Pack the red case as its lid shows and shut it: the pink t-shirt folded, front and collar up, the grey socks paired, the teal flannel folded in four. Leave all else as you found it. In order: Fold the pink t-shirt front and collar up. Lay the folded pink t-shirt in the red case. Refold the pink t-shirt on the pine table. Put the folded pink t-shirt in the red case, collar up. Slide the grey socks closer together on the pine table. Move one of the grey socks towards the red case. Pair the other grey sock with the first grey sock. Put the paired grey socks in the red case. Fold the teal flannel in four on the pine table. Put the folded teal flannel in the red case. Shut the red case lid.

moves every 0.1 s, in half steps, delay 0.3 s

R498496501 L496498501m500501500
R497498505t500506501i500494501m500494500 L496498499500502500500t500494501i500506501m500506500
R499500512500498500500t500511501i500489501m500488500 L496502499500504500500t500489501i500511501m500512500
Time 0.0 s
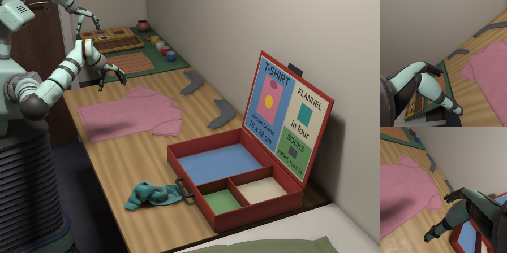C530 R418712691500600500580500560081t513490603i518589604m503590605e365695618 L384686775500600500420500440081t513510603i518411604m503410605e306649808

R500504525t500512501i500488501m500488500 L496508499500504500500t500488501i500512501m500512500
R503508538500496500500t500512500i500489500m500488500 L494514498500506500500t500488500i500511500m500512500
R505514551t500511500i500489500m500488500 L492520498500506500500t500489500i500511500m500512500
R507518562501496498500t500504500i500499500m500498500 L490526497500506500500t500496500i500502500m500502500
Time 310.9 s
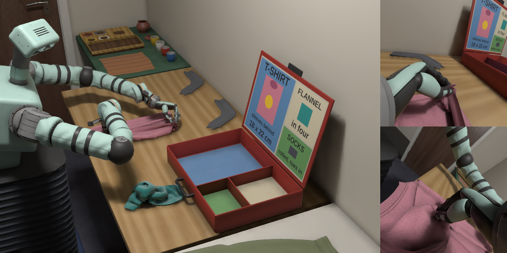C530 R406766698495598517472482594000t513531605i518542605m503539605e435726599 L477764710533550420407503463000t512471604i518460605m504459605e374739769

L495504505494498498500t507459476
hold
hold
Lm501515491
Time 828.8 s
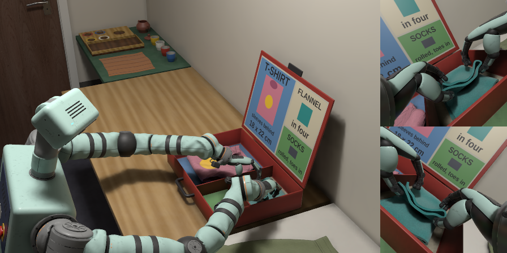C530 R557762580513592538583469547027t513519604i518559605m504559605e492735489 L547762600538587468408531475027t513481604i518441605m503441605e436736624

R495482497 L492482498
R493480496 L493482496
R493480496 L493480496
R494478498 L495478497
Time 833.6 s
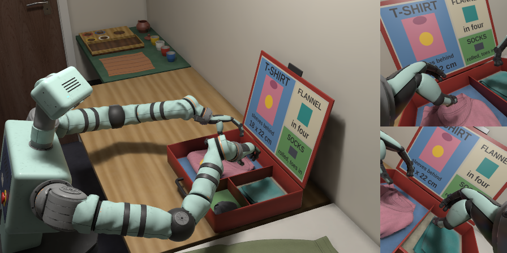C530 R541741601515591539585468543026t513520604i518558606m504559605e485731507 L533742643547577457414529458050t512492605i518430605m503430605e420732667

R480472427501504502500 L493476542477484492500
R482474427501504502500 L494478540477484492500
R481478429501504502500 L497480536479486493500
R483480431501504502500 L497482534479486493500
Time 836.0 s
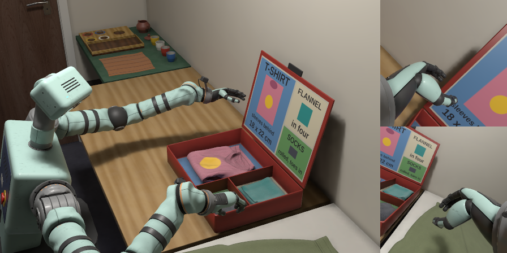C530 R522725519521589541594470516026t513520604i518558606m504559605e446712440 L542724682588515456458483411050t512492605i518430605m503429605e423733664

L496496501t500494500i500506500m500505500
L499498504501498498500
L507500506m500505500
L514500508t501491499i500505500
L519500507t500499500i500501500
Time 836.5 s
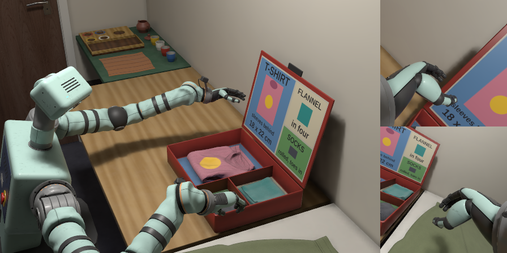C530 R522724519521589541594470516026t513520604i518558606m504559605e446712440 L542724682589515456459483410042t513488605i518434605m503433605e423733663

L519502505i500499500
L515502506
L510500503
L506498500
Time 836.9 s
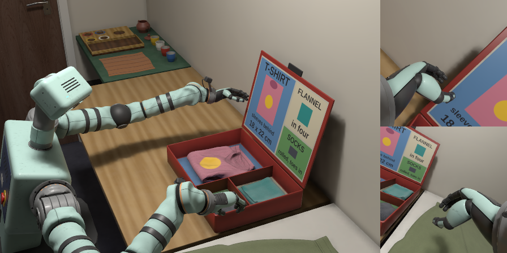C530 R522725519521589541594470516026t513520604i518558606m504559605e446712440 L547725684589515456458484411036t513484604i518436605m503435605e428727659

L503498495
L501498490
L502496486
L502498484
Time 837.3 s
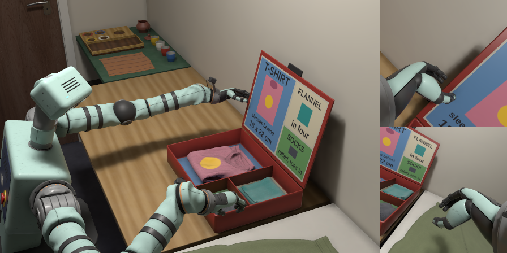C530 R522725519521589541594470516026t513520604i518558606m504559605e446712440 L550726684589515456459484410038t513485605i518435605m503435605e433721654

L500496484
L498496485
L497496489
L496496493
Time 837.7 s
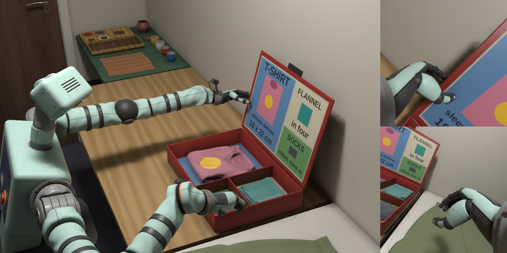C530 R522725519521589541594470516026t513520604i518558606m504559605e446712440 L552726681589515456459484410038t513485605i518435605m503435605e435718651

hold
hold
L490498497
hold
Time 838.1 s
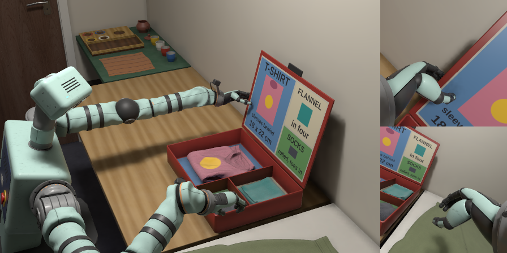C530 R522725519521589541594470516026t513520604i518558606m504559605e446712440 L553726680589515457459484410038t513485605i518435605m503435605e436717649

hold
L488496499t500495500i500504500m500505500
L486496498500502500500
Li500504500m500505500
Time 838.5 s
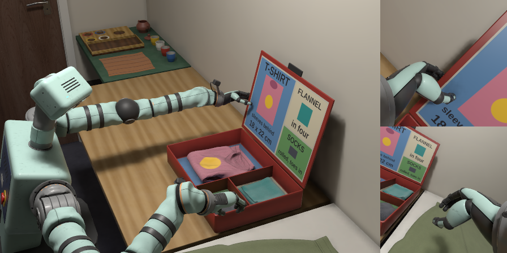C530 R522725519521589541594470516026t513520604i518558606m504559605e446712440 L553726680589515456459483410038t513485605i518435605m503435605e436717649

Lt500497499m500501500
L489494495501500498500t501486497i500508499m500504499
L487492495503500495500t500499500i499500500m500501500
L486490496504502493500t501492498i500505499m500504499
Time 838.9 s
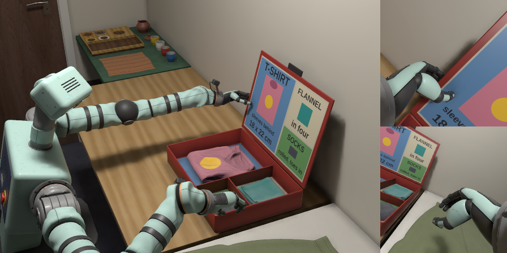C530 R522725519521589541594470516026t513520604i518558606m504559605e446712440 L552726680588515456458483411028t513481604i518440605m503441605e434719651

L485488496504502493500t499506502i500498501m500499501
L485488494504502493500t500505501
L486488492504504493500
L483488494504504493500t500503500m500499500
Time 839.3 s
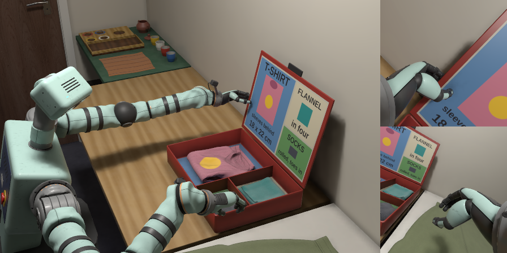C530 R522725519521589541594470516026t513520604i518558606m504559605e446712440 L551725679589513456457488411018t513474603i518443605m504443605e432724655

L483484494504504491500
L483486494506504491500
L485486494506504493500
L485486494506506493500
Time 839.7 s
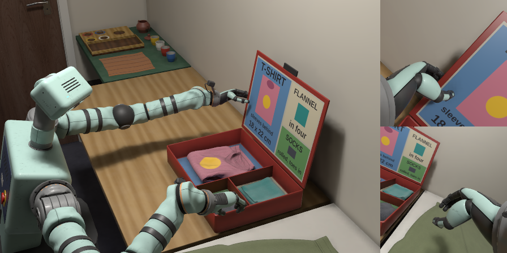C530 R522725519521589541594470516026t513520604i518558606m504559605e446712440 L549723679588509454454493411026t513480604i518440606m503441605e429728657

L483486494506506491500i500501499
L481484493506506491500e487502517
L481482493508508492500i500501499
L479482493508510492500i500501500
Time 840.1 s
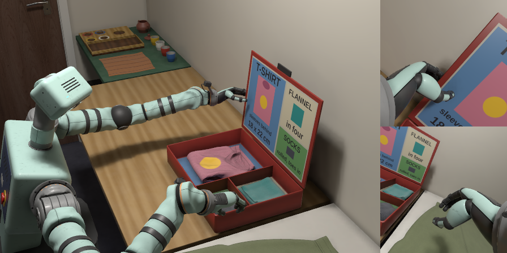C530 R522725519521589541594470516026t513520604i518558606m504559605e446712440 L547721678587507451451500413026t513480604i518441605m503441605e427730660

L479482493508510492500
L485488496
L490492497502502499500
hold
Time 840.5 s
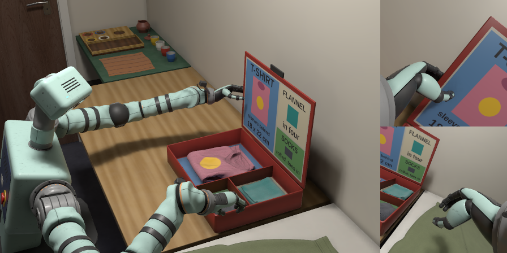C530 R522725519521589541594470516026t513520604i518558606m504559605e446712440 L544718676584505445445509417026t513480604i518442605m503441605e424729664

Li500499500
L493496496
hold
L489492495502502499500
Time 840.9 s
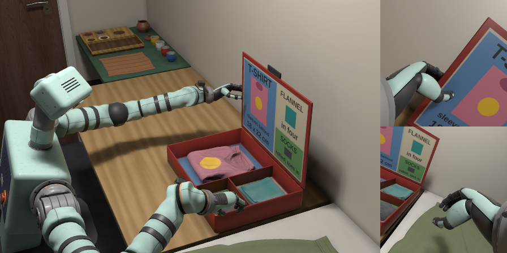C530 R522725519521589541594470516026t513520604i518558606m504559605e446712440 L544717676583505445445510417026t513480604i518442605m503441605e423729665

L484484492507508496500
L480478491510512494500i500501500
L475476492512514493500
L473478491514514493500
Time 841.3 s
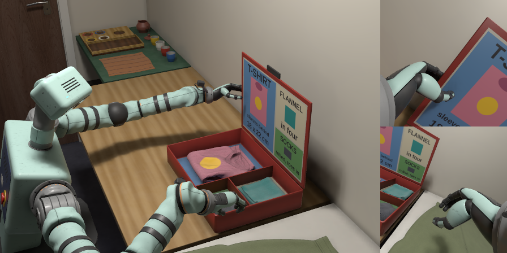C530 R522725519521589541594470516026t513520604i518558606m504559605e446712440 L543716676582506443442513419026t513480604i518441605m503441605e423730665

L473478491516514494500
L471478491516516494500
L471480491514516493500
L471482491514516493500
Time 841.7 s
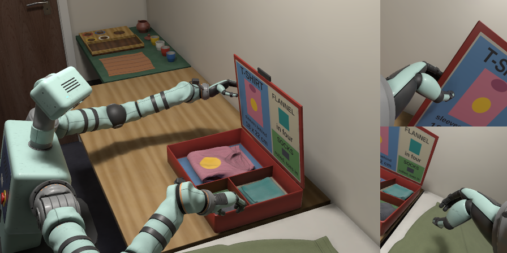C530 R522725519521589541594470516026t513520604i518558606m504559605e446712440 L538712674576509435435524428026t513480604i518442605m503441605e421732666

L473486491516514496500
L473488491516514496500t500499500
L471488491514514495500
L471490491514514495500t500498500
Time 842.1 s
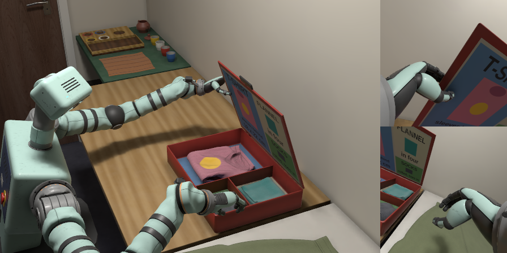C530 R522725519521589541594470516026t513520604i518558606m504559605e446712440 L533709671568514428429535439027t512481604i518442605m503441605e419734667

L471492491515514498500t501498500
L471494491517514498500
L471494491517514498500t501498500
L472496489517514498500
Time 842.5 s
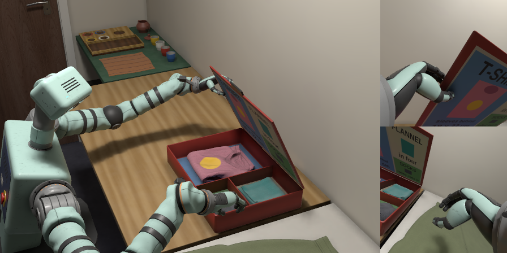C530 R522725519521589541594470516026t513520604i518558606m504559605e446712440 L527708669561521423424543451027t512481605i518442605m503441605e417734669

L471496491517514498500
L471498491516512500500t501498500
L470500490518512501500
L470500490518512501500
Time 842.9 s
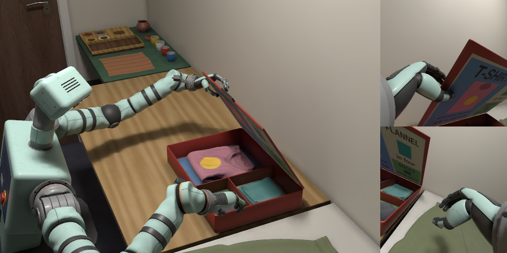C530 R522725519521589541594470516026t513520604i518558606m504559605e446712440 L521708667553531421420550466026t512481605i518442605m503441605e415734671

L470502490516512500500
L472506489516512500500
L472506489517510498500t501498499
L471506491517510498500e486496513
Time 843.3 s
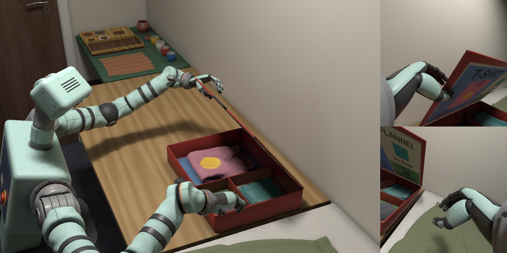C530 R522724519521589541594470516026t513520604i518558606m504559605e446712440 L515710664546542422418553480026t513480605i518442605m503441605e412734674

L471508491516510500500e487496511
L471512491516508500500
L472514489517506498500t501498500
L472516489517506498500
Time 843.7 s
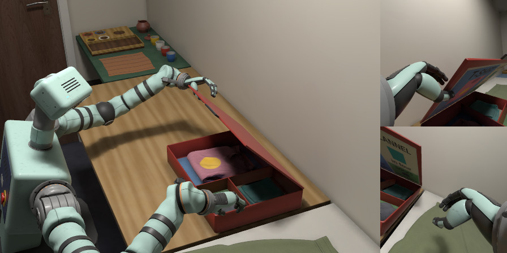C530 R522725519521589541594470516026t513520604i518558606m504559605e446713440 L509712662541552425417555493026t513480604i518442605m503441605e409734676

L472516489515506498500
L474518489516506496500
L473520491517506496500
L473522491517504498500t500499500
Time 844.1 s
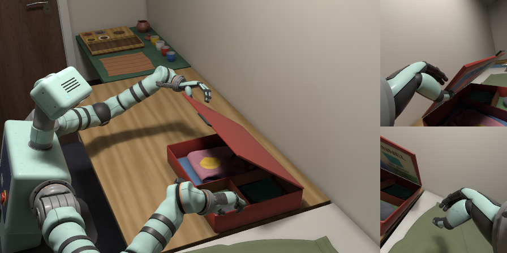C530 R522725519521589541594470516026t513520604i518558606m504559605e446712440 L503717660539560430418557503025t513479604i518442605m503441605e404737678

L474522489515504498500
L480516491511504497500
L490506497
L496500499502500501500t501499500
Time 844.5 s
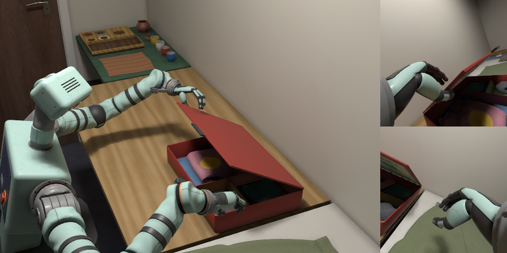C530 R522724519521589541594470516026t513520604i518558606m504559605e446712440 L498723658538568437420558513025t513479604i518442605m503441605e399740680

hold
hold
Lt501499500e498488506
Le489470518
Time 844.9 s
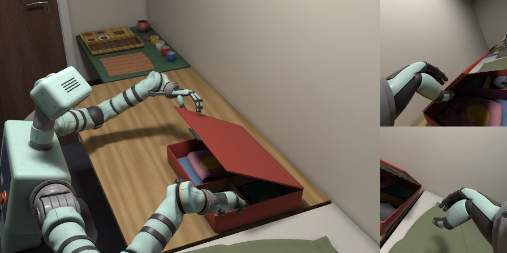C530 R522725519521589541594470516026t513520604i518558606m504559605e446712440 L497724657539569439420558515026t513480604i518442605m503441605e398741680

L498494499e484458523
Lt501499500e486454521
Le487456517
hold
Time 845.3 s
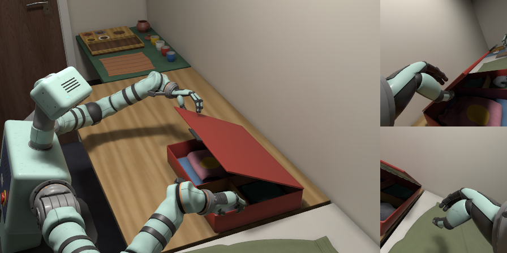C530 R522724520521589541594470516026t513520604i518558606m504559605e446713440 L497724657538569439420558515026t513480605i518442605m503441605e395735684

hold
Lt500499500
hold
hold
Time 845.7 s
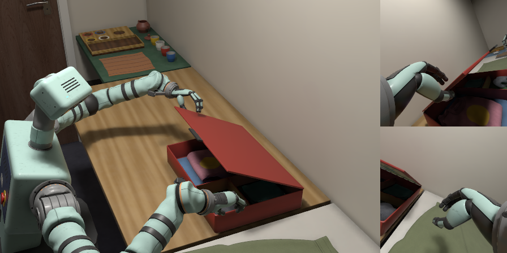C530 R522725519521589541594470516026t513520604i518558606m504559605e446713440 L497724657538569439420558515026t513480605i518442605m503441605e393729686

L490510497507500498500
L485522496514502495500
L483526494516502496500
L484526492514502495500t501498499
L483526494512502495500
L485524494512502495500e487506503
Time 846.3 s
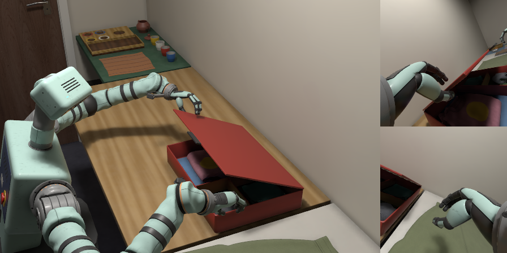C530 R522724519521589541594470516026t513520604i518558606m504559605e446713440 L495728657540572443422559520026t513481605i518442605m503441605e390731687

L486522492512502495500e489506501
L487522495510500494500
L489522495509500496500
L489522495509502496500
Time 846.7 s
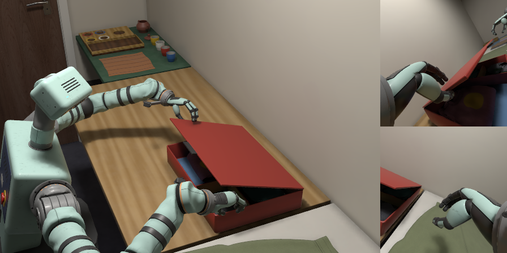C530 R522724520521589541594470516026t513520604i518558606m504559605e446713440 L493734656542575450424560526026t513480604i518442605m503441605e386733687

L491520496508502494500
L491520496508500494500t501499501
L491522496508500494500
L493520496507500496500
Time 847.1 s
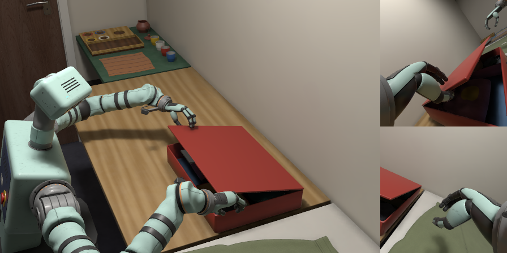C530 R522725519521589541594470516026t513520604i518558606m504559605e446712440 L491740655545577455427561531026t513480604i518442605m503441605e383737687

L493520496507500496500t501497500
L493518496508500494500
L495518497506500493500
L495516497505500495500
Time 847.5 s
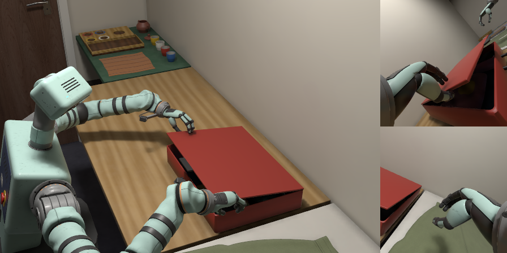C530 R522724520521589541594470516026t513520604i518558606m504559605e446712440 L490746654548578459429562534027t512481605i518442605m503441605e381740686

L496508499503500497500
Lt502497499
hold
hold
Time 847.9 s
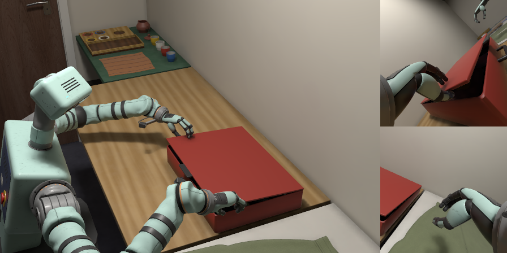C530 R522724520521589541594470516026t513520604i518558606m504559605e446712440 L489750654552577463432563537026t512480605i518442605m503441605e380744685

hold
L496494501t502499500
L495492505
L494492507
L494494509
L494496509
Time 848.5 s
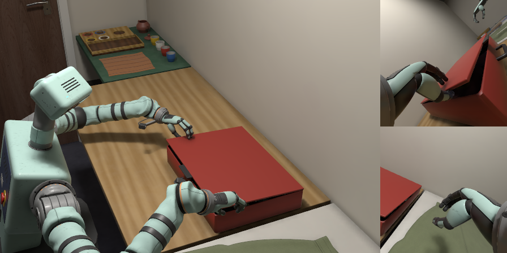C530 R522725520521589541594470516026t513520604i518558606m504559605e446712440 L489750655552577463433564537025t513479604i518442605m503441605e380744685

L494498507
L494498507t500499500
L494498509t499499500
L494498509
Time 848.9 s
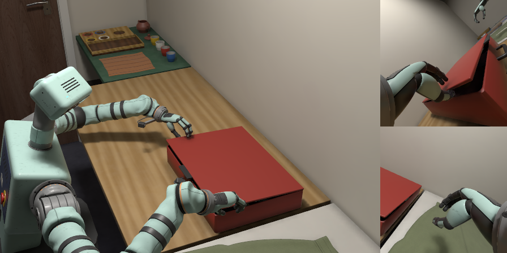C530 R522725519521589541594470516026t513520604i518558606m504559605e446712440 L488750656552577463433564537026t514480605i518442605m503441605e379744685

L494500507
L496502507t499500500
L496502507
L495500505
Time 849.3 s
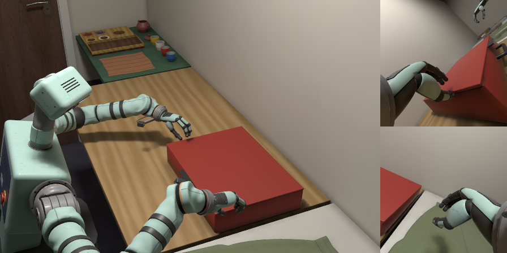C530 R522724519521589541594470516026t513520604i518558606m504559605e446712440 L487750658552577463433564537025t513479605i518442605m503441605e378744685

hold
L498498499
hold
hold
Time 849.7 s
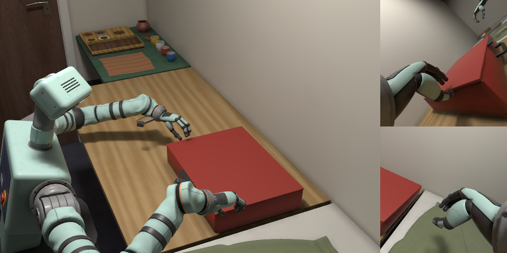C530 R522725519521589541594470516026t513520604i518558606m504559605e446712440 L486751660552577463433564537025t513479605i518442605m503441605e377745685

hold
hold
L498496501
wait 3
R498498501t500494500i500506500m500506500 L495494503t500506500i500494500m500495500
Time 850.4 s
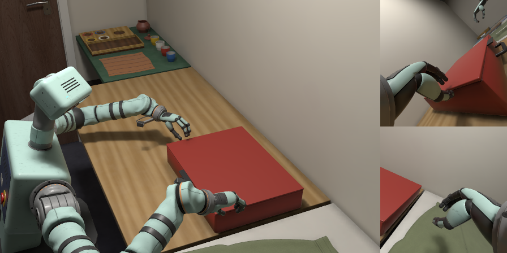C530 R522725519521589541594470516026t513520604i518558606m504559605e446712440 L487751660552577463432564537025t513479605i518442605m503441605e378745685

R497498503501500498500t500489500i500512500m500511500 L490490508500498500500t500511500i500489500m500489500
R495496503t500484500i500516500m500516500 L486484513t500516500i500485500m500485500
Rt500482500i500517499m500517500 L483478516t500518500i500483500m500483500
Rt500486500i500513499m500514500 L480474520t500515500i500486500m500486500
Rt500491500i500508500m500508500 L478472521
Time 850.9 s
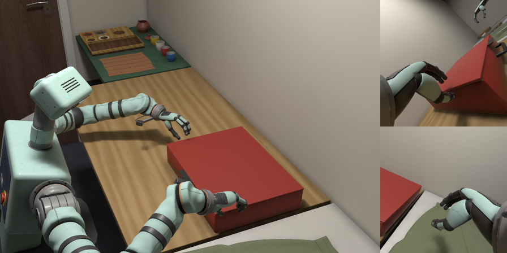C530 R522725520522588542594469516047t513510604i518570606m503570605e446712440 L485750661552577463432564537045t513489605i518431605m503431606e376744686

L476472521
L476472521
L476470521
L476468523e485476509
